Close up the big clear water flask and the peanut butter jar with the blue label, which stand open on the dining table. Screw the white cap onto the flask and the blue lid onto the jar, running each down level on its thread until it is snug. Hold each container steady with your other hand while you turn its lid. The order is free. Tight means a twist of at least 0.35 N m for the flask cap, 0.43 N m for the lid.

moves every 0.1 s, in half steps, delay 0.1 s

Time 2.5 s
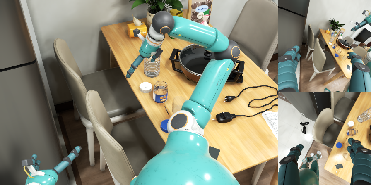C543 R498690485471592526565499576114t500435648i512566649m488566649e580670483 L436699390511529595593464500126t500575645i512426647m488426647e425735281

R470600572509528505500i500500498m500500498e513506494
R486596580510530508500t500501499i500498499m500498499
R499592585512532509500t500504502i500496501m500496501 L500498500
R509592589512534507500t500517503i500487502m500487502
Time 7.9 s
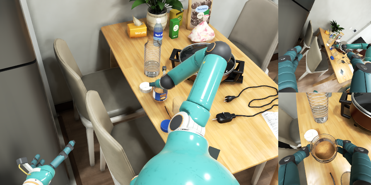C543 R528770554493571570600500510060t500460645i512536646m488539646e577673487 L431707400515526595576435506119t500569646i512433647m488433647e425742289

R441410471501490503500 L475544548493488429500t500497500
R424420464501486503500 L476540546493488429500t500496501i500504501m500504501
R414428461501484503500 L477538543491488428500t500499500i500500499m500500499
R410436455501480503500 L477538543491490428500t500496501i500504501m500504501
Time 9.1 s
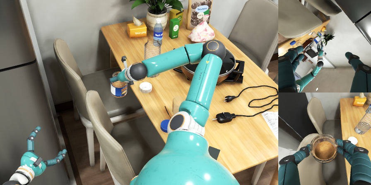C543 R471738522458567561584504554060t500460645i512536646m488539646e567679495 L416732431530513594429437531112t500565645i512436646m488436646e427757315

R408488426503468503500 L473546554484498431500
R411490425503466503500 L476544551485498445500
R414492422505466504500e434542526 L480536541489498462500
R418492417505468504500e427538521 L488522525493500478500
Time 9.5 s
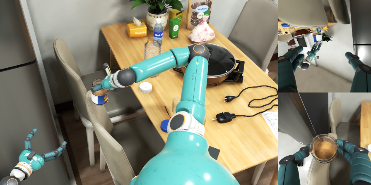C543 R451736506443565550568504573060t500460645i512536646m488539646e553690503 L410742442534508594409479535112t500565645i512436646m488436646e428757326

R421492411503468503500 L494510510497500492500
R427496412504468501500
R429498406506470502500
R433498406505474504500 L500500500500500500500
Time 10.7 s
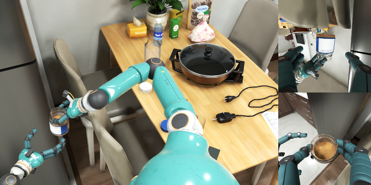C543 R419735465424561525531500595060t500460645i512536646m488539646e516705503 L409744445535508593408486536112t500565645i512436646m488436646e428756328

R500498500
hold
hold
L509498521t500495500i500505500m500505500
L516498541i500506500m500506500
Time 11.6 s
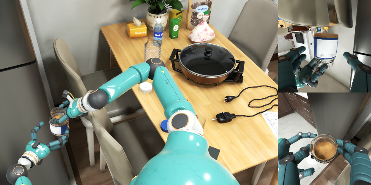C543 R418735465425561525531500595060t500460645i512536646m488539646e516705503 L414743457535506593408487536097t500559645i512444646m488444646e430755339

L515498540502500501500t500497500i500506500m500506500
L512498530t500497500i500506500m500506500
L509498521t500496500i500506500m500506500
L507498516t500496500i500506500m500506500
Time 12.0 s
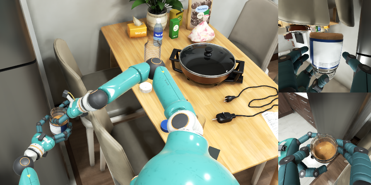C543 R418735465424561525531500595060t500460645i512536646m488539646e516705503 L416743465536506593408486536087t500556645i512451646m488451646e431753345

L503500510t500495500i500506500m500506500
Lt500495500i500506500m500506500
Lt500495500i500506500m500506500
Lt500495500i500505500m500505500
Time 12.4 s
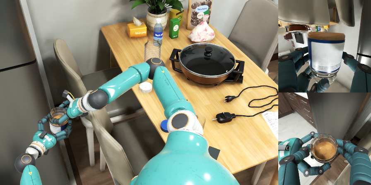C543 R418735465424561525531500595060t500460645i512536646m488539646e516705503 L417743466535506593408486536077t500551645i512457646m488457646e432753346

Lt500496500i500505500m500501500
Lt500499500i500501500
Lt500490500i500508500m500508500
Lt500479498i500516498m500517498
Lt500472496i500522497m500522497
hold
Lt500471495i500523496m500523496
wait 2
Rt500514498i500488498m500489499
R503498499t500501500i500499500m500499500
Rt500499500i500501500m500502500
R503496499t500498500i500503500m500503500
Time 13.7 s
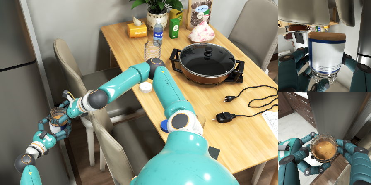C543 R419735465424561525531500595062t500459645i512537647m488539647e516705503 L417743466536506593408486536069t500546645i512460646m488460646e432753346

Rt500497500i500504500m500504500
R505498498t500493500i500510500m500507500
R512494496t500483500i500517500m500515500
R522486493t500485500i500516500m500514500
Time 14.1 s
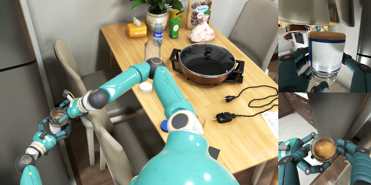C543 R419734464424561525531500595074t500453646i512544647m488545647e517704503 L417743466535506593408486536069t500546645i512460646m488460646e432753346

R537472488t500490500
R554458489501500498500t500497500
R576442504502496490500
R594430523503492482500
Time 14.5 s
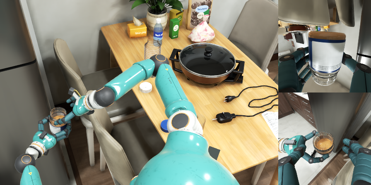C543 R427728462425561525531500595098t500441646i512556647m488557647e521700504 L417743466535506593408486536069t500546645i512460646m488460646e432753346

R599430543505488476500
R598438557506486472500 L503498499
R599456566506482472500
R603480572507480471500
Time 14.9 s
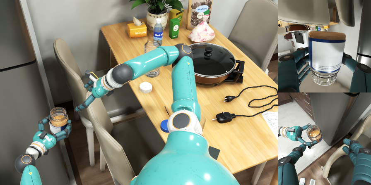C543 R448714471434572522523491597099t500441646i512557647m488557647e545686503 L417743466535506593408486536069t500546645i512460646m488460646e432753346

R602516569507480471500
R595548565507478471500e607472445
R588568562507474471500e581484452
R582580560507474471500e558490460
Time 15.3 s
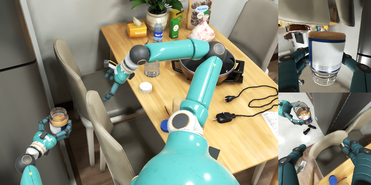C543 R473719488450585516501482598099t500441646i512557647m488557647e578677489 L417743466535506593408486536069t500546645i512460646m488460646e432753346

R581586557505474470500
R581586551503472469500 L500498500
R583586547503472469500
R585588541501474470500
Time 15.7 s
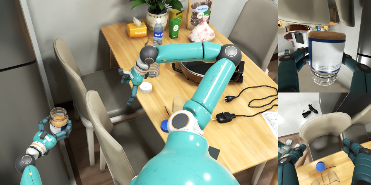C543 R492738500467594510477482596099t500441646i512557647m488557647e585675483 L417743466535506593408486536069t500546645i512460646m488460646e432753346

R586590533499474470500
R586592527498476471500
R587594519497478475500
R589594513498478478500e499502502
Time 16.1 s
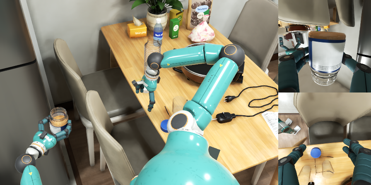C543 R511758507487599504456491589099t500441646i512557647m488557647e585673482 L417743466535506593408486536069t500546645i512460646m488460646e432753346

R588594506498482482500
R583590502497484486500
R569572499499490491500
R550552498
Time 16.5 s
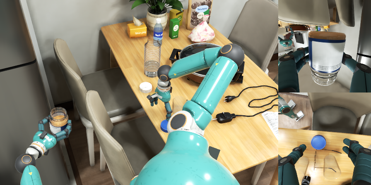C543 R530779508499600500444500583099t500441646i512557647m488557647e584673483 L417743466535506593408486536069t500546645i512460646m488460646e432753346

R529528498500498500500
R513512499
hold
R500500500
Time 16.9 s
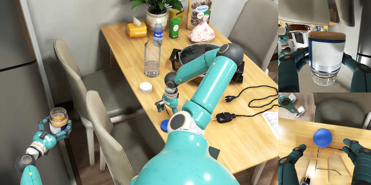C543 R536784507499600500443500582099t500441646i512557647m488557647e584673483 L417743466535506593408486536069t500546645i512460646m488460646e432753346

hold
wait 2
R499518497t500506500i500495500m500495500
R498534495
R500540494501500498500
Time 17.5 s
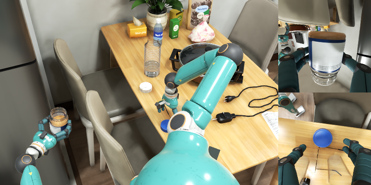C543 R536786507499600500443500582097t500442646i512556647m488556647e583674484 L417743466535506593408486536069t500546645i512460646m488460646e432753346

R500540494i500495500m500495500
R498538495t500501500i500495500m500495500
R500534496t500502500i500495500m500495500
R501526496t500503500i500495500m500495500
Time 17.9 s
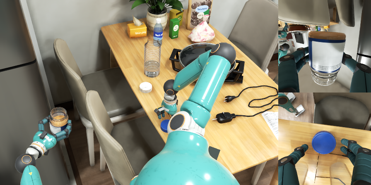C543 R536795506500600500443500582086t500447646i512550647m488550647e579677489 L417743466535506593408486536069t500546645i512460646m488460646e432753346

R499518497t500504500i500495500m500495500
R499510497t500504500i500495500m500495500
R501504498t500504500i500495500m500495500
Rt500504500i500495500m500495500
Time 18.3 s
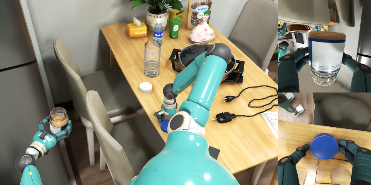C543 R535799505500600500443500582077t500450646i512544647m488544647e576679491 L417743466535506593408486536069t500546645i512460646m488460646e432753346

Rt500504500i500495500m500495500
Rt500504500i500495500m500495500
Rt500504500i500495500m500495500
Rt500499500i500495500m500499500
